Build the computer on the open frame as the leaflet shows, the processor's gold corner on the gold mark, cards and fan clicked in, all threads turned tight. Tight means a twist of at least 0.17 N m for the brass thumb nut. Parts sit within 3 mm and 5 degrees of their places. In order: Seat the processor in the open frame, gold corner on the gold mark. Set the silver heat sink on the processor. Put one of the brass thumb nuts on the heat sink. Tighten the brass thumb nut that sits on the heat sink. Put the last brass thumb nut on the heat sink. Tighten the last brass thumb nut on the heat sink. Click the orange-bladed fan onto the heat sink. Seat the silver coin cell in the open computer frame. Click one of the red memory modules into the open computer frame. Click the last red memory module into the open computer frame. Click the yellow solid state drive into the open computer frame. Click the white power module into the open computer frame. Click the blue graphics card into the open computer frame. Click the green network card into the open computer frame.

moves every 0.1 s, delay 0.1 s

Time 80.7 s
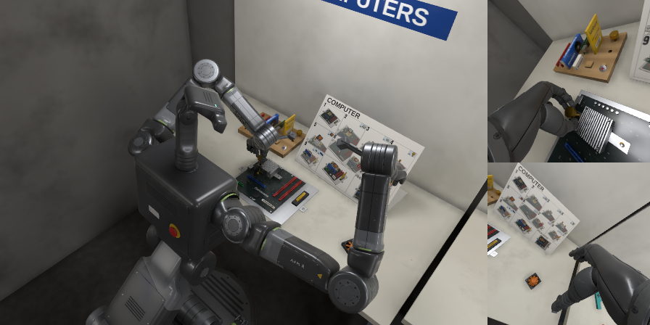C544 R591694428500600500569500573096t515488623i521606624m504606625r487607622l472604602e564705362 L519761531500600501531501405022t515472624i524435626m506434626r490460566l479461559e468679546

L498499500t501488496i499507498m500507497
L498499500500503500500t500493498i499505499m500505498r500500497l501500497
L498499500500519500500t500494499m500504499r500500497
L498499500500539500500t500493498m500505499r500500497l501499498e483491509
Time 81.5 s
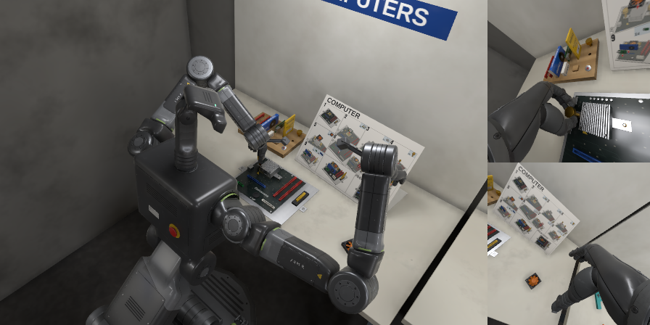C544 R591694428500600500569500573096t515488623i521606624m504606625r487607622l472604602e564705362 L518761531500600500480500402018t516469624i523436625m506435625r490460559l479460554e460677551

L499499500499555500500t499493498i500503499
L499499500499555500500r499499498l500499499e452507521
L500499500500551500500t500493498r499499499l500499499
L500500500500547500500e469500508
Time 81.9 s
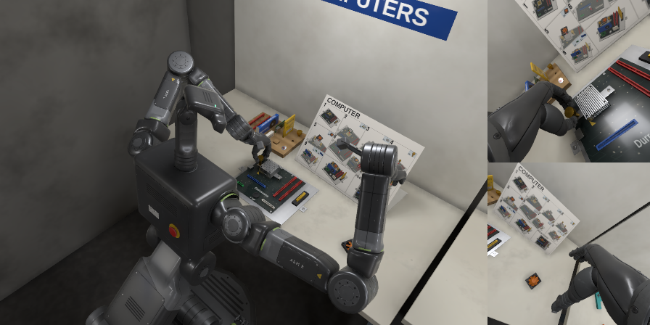C544 R591694428500600500569500573096t515488623i521606624m504606625r487607622l472604602e564705362 L518761531499600500417499444018t515469624i524437625m506435625r490459557l479459552e441678561

L500500500499543500500e479493501
L500499500499536499500t500490497r500498499
L500499500499530499500t500491498i499501500m500503499
L501499501500528499500t500490498e492518510
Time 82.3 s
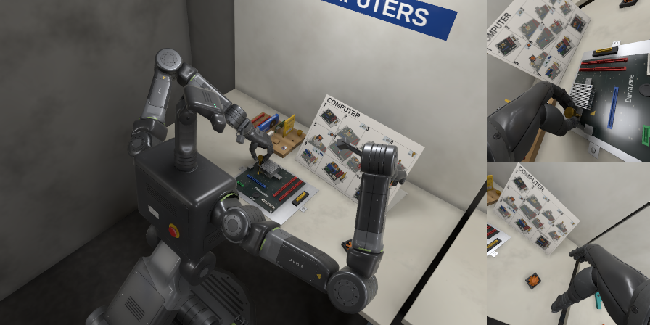C544 R591694428500600500569500573096t515488623i521606624m504606625r487607622l472604602e564705362 L518761531499600500400499502018t516470624i524438625m506436625r490458556l478458551e431677562

L501499500500529499500t500488497i500502500e491540518
L500499500499531500500t499486496i500503499m500503498e491554521
L500500500499534500500i500502499e498558517
L501499500499537500500t498486496e508556511
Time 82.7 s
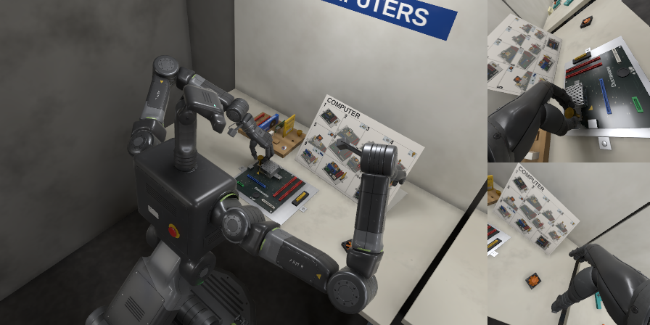C544 R591694428500600500569500573096t515488623i521606624m504606625r487607622l472604602e564705362 L518761531499600501409499541018t517470624i524439625m506436625r490457556l478458551e427689568

L501499500500544500500t497488496e519551505
L501500500499551500500
L501499499499556500500t496487496
L502499499499557501500e549512488
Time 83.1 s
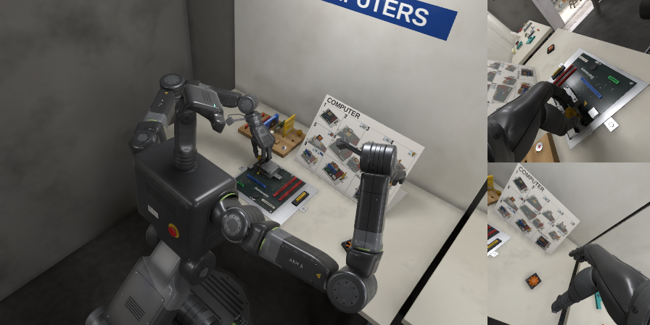C544 R591694428500600500569500573096t515488623i521606624m504606625r487607622l472604602e564705362 L518761531500600501448499585018t518470624i524438625m507436624r490457556l478458551e433709571

L502499498500556501500
L501499498500556500500t496488496e551497480
L501499497499556500500i499504499
L501499497500557501500t495489496e546493475
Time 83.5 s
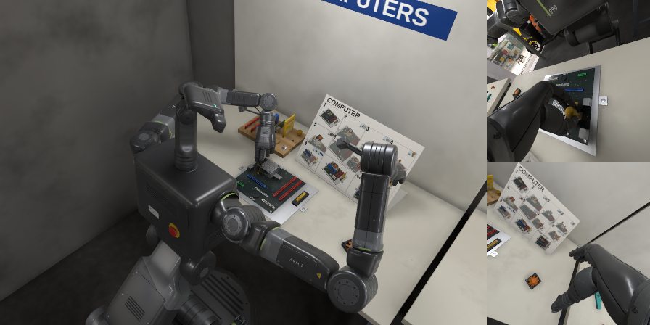C544 R591694429500600500569500573096t515488623i521606624m504606625r487607622l472604602e564705362 L518761532500600501523499597017t518469624i524437625m507436624r490457556l478458551e452712565

L501499496500557501500e542484474
L500498496500552501500e532474476
L500498496500532501500e519481484
Le509492492
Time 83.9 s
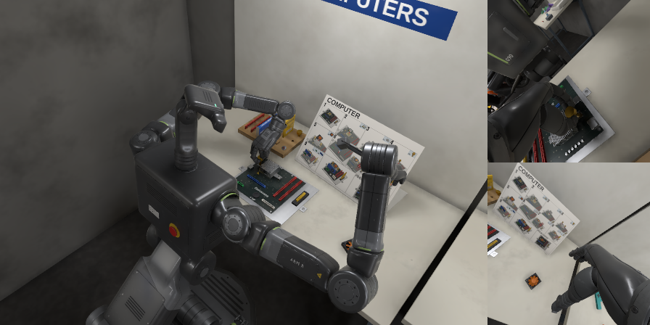C544 R591694429500600500569500573096t515488623i521606624m504606625r487607622l472604602e564705362 L518761532500600500584500554018t517468623i524436625m507435624r490457556l478458551e467706556

hold
hold
L499499500500500500500
hold
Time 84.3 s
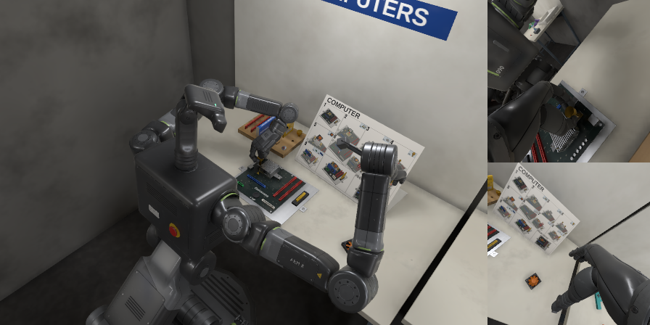C544 R591694429500600500569500573096t515488623i521606624m504606625r487607622l472604602e564705362 L518761532500600500589500545018t517468623i524436625m507435624r490457556l478458551e469704555

hold
hold
hold
L499499500500500500500
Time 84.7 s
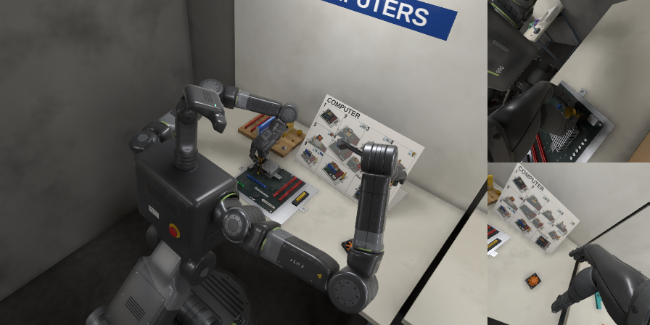C544 R591694428500600500569500573096t515488623i521606624m504606625r487607622l472604602e564705362 L518761532500600500589500545018t515468623i524436625m507434625r490457556l478458551e469704555

hold
hold
Lt498491498m499507499
L499499500500500500500
hold
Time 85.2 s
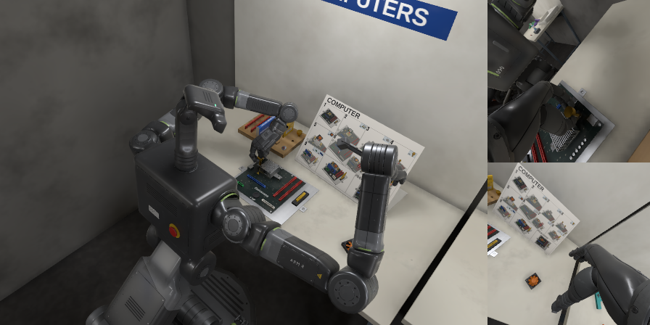C544 R591694428500600500569500573096t515488623i521606624m504606625r487607622l472604602e564705362 L518761532500600500589500545018t514468623i524436625m506434625r490457556l478458551e469704555

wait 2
L499499497t500493498i500504499m500506498
L499499494501500501500t500498499i500501499m500502499
Lt500501500i500499500m500499500
L499499496501496500500t499501500i499498500m500498500
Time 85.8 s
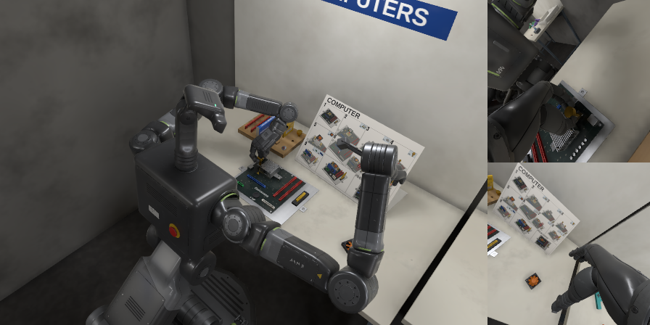C544 R591694428500600500569500573096t515488623i521606624m504606625r487607622l472604602e564705362 L518761532500600500589500545018t515469624i524436625m506434625r490457556l478458551e469704555

L498499497501477500500t499501500i499498500m500497500
L498499498500458500500t499502500i500498500m500497500e479502515
L498499500500447500500t499505500i500496500m500495500r500501501l500501501
L498498501500445500500t501507500m500497500r500500503l500502504e462498522
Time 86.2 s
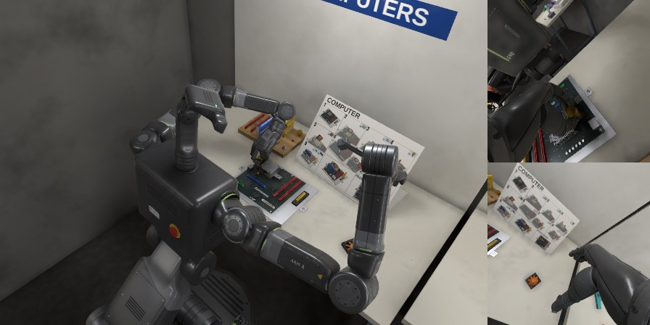C544 R591694428500600500569500573096t515488623i521606624m504606625r487607622l472604602e564705362 L519761531500600501572500569024t514471624i523433625m506431625r490457556l478458551e465705558

L497499500499445500500r500501504l500501503
L498498500500445500500t501503500i500499500r500503505l501501505e454494519
L499498499500444500500r500503504
L499498499500445499500r500502504l501501504e455485511
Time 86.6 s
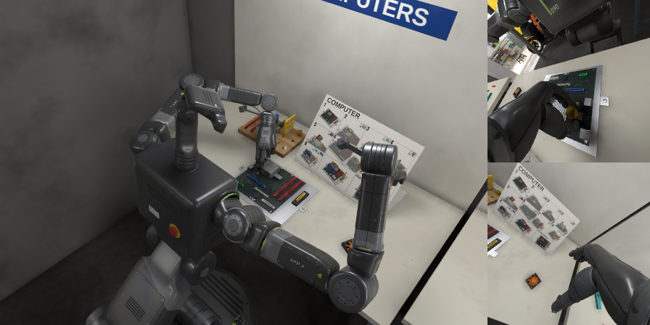C544 R591694428500600500569500573096t515488623i521606624m504606625r487607622l472604602e564705362 L519761531499600501502499600034t515478624i524429625m506428625r490459560l478460555e448704566

L498500499500446499500r500500502l500500502
L498499500500448499500r500500502l500500502e468469500
L498498499500454499500
L499498499500461499500r500499502
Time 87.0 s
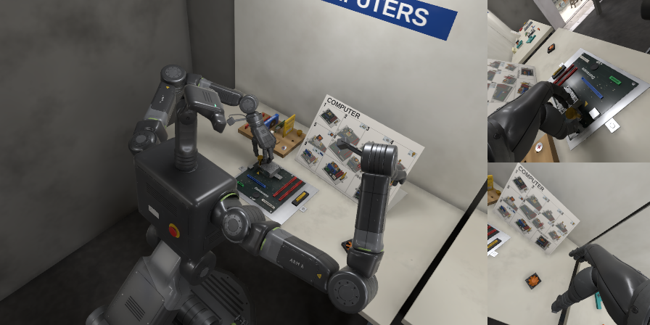C544 R591694428500600500569500573096t515488623i521606624m504606625r487607622l472604602e564705362 L518761531499600501432499574034t515478624i524429625m506428625r490460564l478461559e432695569

L500499499500465499500e503448480
L500499500500470500500e513441471
L499498500500476500500
L498499500499480500500e518459469
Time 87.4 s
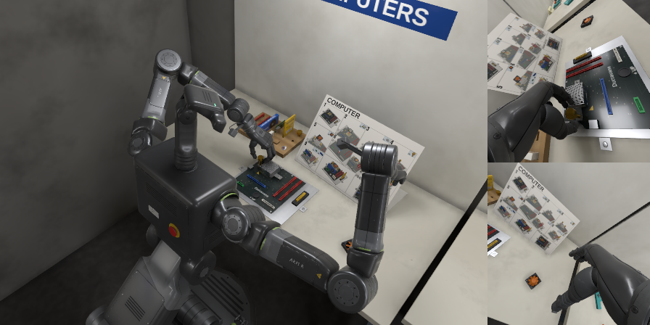C544 R591694428500600500569500573096t515488623i521606624m504606625r487607622l472604602e564705361 L519761531500600501405499532034t515478624i524429625m506428625r490460566l479461560e432675561

L498499500499481500500e511476481
L498499500500481500500e502499499
L499500501500481500500e497516512
L500499501500473500500e497529520
